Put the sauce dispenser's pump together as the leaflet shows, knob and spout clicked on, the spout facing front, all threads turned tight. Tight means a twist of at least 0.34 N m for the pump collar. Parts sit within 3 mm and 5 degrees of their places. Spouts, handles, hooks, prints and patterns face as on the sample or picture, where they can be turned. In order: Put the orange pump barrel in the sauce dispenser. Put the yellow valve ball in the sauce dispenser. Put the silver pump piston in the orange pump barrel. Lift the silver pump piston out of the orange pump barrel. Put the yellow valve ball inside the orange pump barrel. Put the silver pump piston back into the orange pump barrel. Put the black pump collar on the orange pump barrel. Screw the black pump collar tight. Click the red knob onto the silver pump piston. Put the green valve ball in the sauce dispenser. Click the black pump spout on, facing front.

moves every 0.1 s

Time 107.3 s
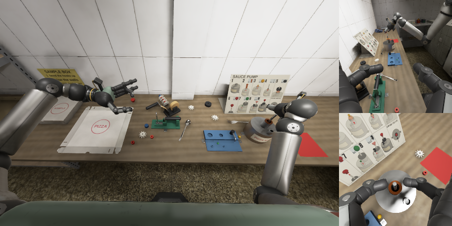C549 R652619352549569553576495435026t500477628i523602629m500521630r477602629e593631254 L461585340599513492490515402051t500541640i523397629m500473631r477397629e371586271

Lt500491489
L501499498t500490493
Lt500492496
Lt500493499
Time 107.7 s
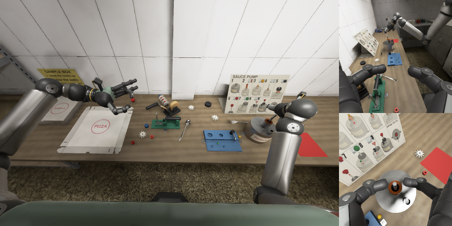C549 R652619352549569553576495435026t500477628i523602630m500521630r477602630e593631254 L461585340599513492490515402036t500530629i523397629m500476631r477397629e371586270

Lt500505503m500502499 B500499500
Lt500497501m500501500 B500492500
B500481500
B500469500
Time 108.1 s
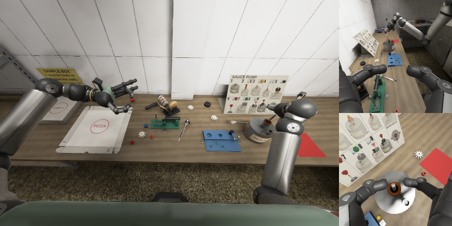C549 R652618352550569553576495435026t500477628i523602630m500521630r477602630e595631254 L461585340599513492490515402032t500527630i523397629m500477630r477397629e373586270

B499458499
B499449499
B499442499
B500438499
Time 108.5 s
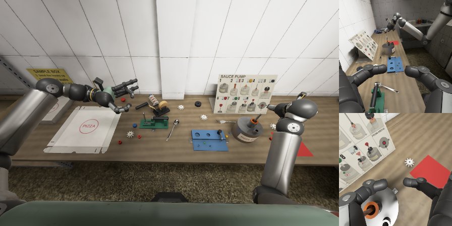C549 R652619352549569553576496435026t500477628i523602630m500521630r477602630e593631254 L461585340599513492490516402030t500525629i523397629m500477631r477397629e371586271

B499436499
B499437500
B499438499
B500442499
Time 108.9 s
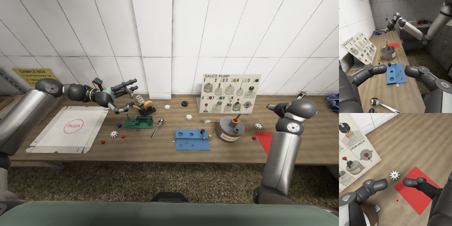C549 R651619352549569553576495435026t500477628i523602630m500521630r477602630e593631254 L461585340599513492490515402030t500525629i523397629m500477631r477397629e370586270

B500448499
B500458500
B499467500
B499478500
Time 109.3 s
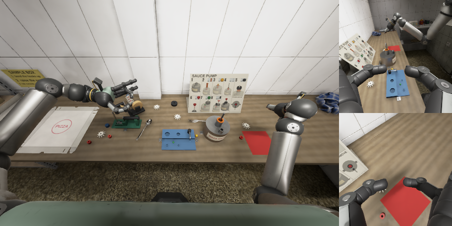C549 R651620352549569553576496435026t500477628i523602630m500521630r477602630e591631254 L460585340599514492490515402030t500525629i523397629m500477631r477397629e369586270

B500490500
hold
hold
hold
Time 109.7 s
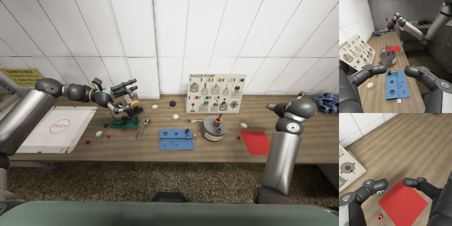C549 R651619352549569553576495435026t500477628i523602630m500521630r477602630e593631254 L460585340599513492490515402030t500525629i523397629m500477631r477397629e371586270

hold
hold
hold
hold
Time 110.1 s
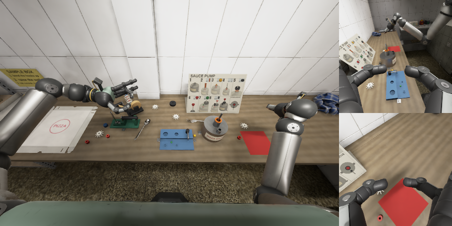C549 R652619352549569553576496435026t500477628i523602630m500521630r477602630e593631254 L461585340599513492490515402030t500525629i523397629m500477631r477397629e370586270

hold
hold
hold
hold
hold
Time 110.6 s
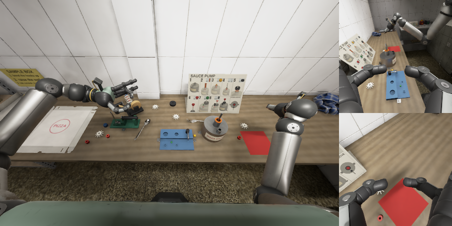C549 R652619352549569553576495435026t500477628i523602630m500521630r477602630e593631254 L461585340599513492490515402030t500525629i523397629m500477631r477397629e371586270

Re504497504
hold
R499500499e505497505 L501500499
R489499499500498500500e502499501 L511503500
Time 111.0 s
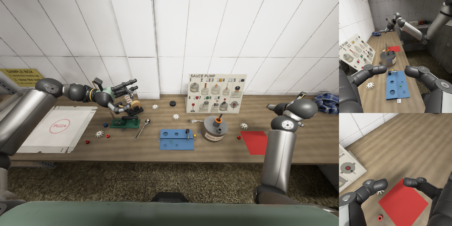C549 R652619352549569553576496435026t500477628i523602630m500521630r477602630e594630256 L461585340599513492490515402030t500525629i523397629m500477631r477397629e371586270

R476497499500494500500 L524506502499501500500
R463496500499490500500 L536511504
R453496501499487500500 L544516506499501500500
R448496501500485500500 L548519507498501500500
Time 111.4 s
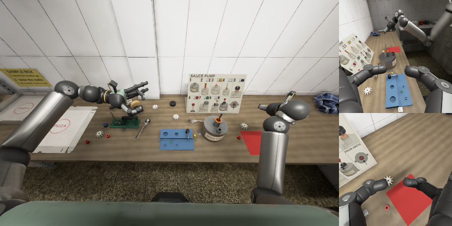C549 R636618352541569559584495446026t500477628i523602630m500521630r477602630e590633254 L475590342599513490488514402030t500525629i523397629m500477631r477397629e378592277

R447496501500483500500 L549521508498501501500
R446497501500482501500 L549522507498501501500
R446497501500481501500 L548521507498502500500
R447498501499481501500 L548522506498502500500
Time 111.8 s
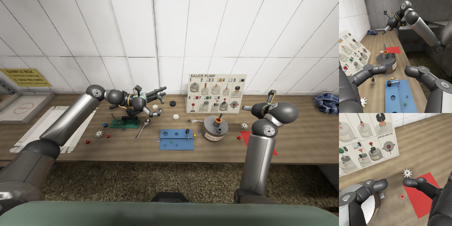C549 R612616353524569568595496471026t500477628i523602630m500521630r477602630e574636254 L496600346598513487485510402030t500525629i523397629m500477631r477397629e391599287

R447498501499482500500 L549522507498501501500
R447500501500483500500 L549522507498501501500
R447501501500483501500 L548522506499501501500
R451503502499485501500 L548522506498501500500
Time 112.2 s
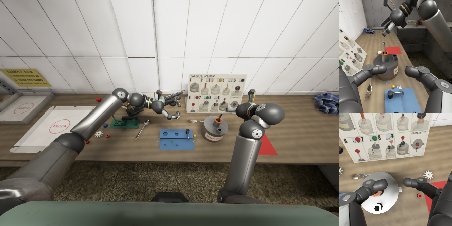C549 R591616354508569572600496494026t500477628i523602630m500521630r477602630e559637254 L515609349598513484483507402030t500525629i523397629m500477631r477397629e407603296

R458505502500488500500e483500497 L548522507498501500500
R472509500500492500500 L548522506498501501500
R486511499500496501500 L548522506498501501500
R494507499500498501500 L548522506498501501500
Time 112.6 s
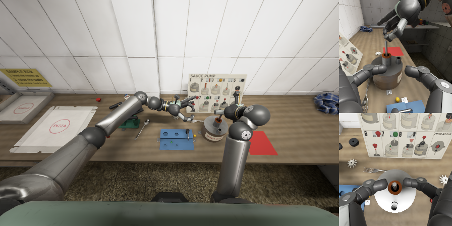C549 R575620355496570572599496509026t500477628i523602630m500521630r477602630e552638252 L539620353597512481480503402030t500525629i523397629m500477631r477397629e426604304

R498502499 L547522506499501501500
L546521505499501501500
L544520503499501500500
L534515502499500500500
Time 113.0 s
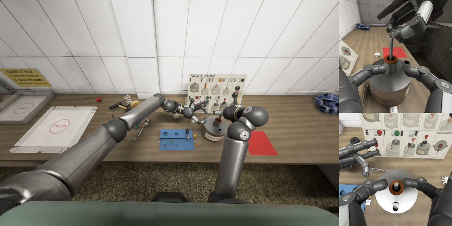C549 R574620355495570572599497510026t500477628i523602630m500521630r477602630e550637252 L559630355597512478477501403030t500525629i523397629m500477631r477397629e449598309

L524511501
L511505499
hold
hold
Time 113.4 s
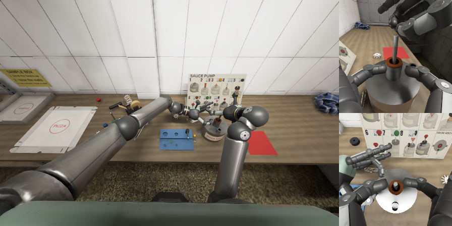C549 R574620355495570572599497510026t500477628i523602630m500521630r477602630e550637252 L566633356597512478478500402030t500525629i523397629m500477631r477397629e458595310

L498499499
hold
hold
hold
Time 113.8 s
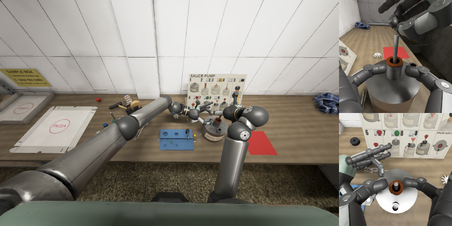C549 R574620355495570572599497510026t500477628i523602630m500521630r477602630e550637252 L566633356597512478478500402030t500525629i523397629m500477631r477397629e458595310

hold
L498498498
L497498497
L498498497
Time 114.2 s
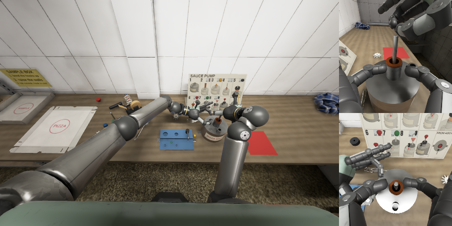C549 R574620355495570572599497510026t500477628i523602630m500521630r477602630e550637252 L566633356597512478478500402030t500525629i523397629m500477631r477397629e457595309

hold
hold
L508498497e509495503
L517498496e519492501
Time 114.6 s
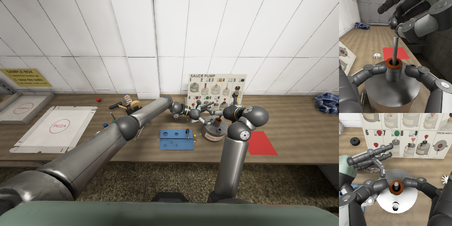C549 R574620355495570572599497510026t500477628i523602630m500521630r477602630e550637252 L568633355597512478478500402030t500525629i523397629m500477631r477397629e458595309

R499499498 L521498496e525490500
L522499496e526489499
L518500496
L512501496500500500500
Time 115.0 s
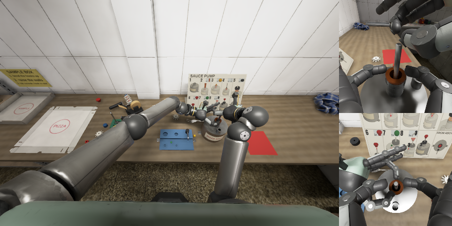C549 R574620355495570572599497510026t500477628i523602630m500521630r477602630e550637251 L576633354597512478478500403030t500525629i523397629m500477631r477397629e468591309

L505501497
hold
hold
hold
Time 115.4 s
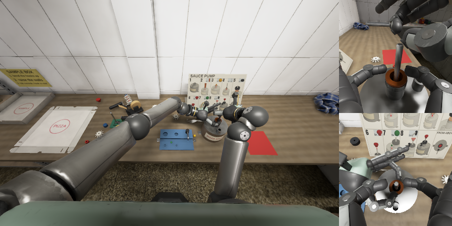C549 R574620355495570572599497510026t500477628i523602630m500521630r477602630e550637251 L578634354597512478478500403030t500525629i523397629m500477631r477397629e471590308

L499500497
L499501497
L498503497e500501500
L498504498e501501499
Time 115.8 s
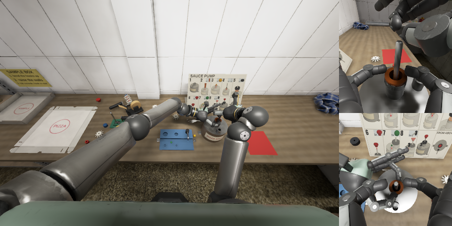C549 R574620355495570572599497510026t500477628i523602630m500521630r477602630e550637251 L578636354597512478478500403030t500525629i523397629m500477631r477397629e470591308

L498505498
L499504498
L499505498
L499499498500500500500
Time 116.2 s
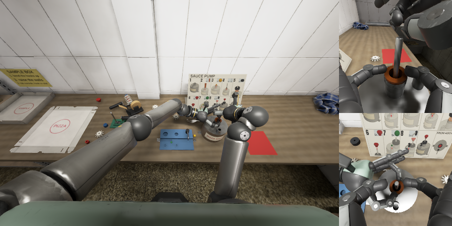C549 R574620355495569572599497510026t500477628i523602630m500521630r477602630e550638252 L578636354597511477477500403030t500525629i523397629m500477631r477397629e473591308

hold
hold
hold
L498499498t500499500
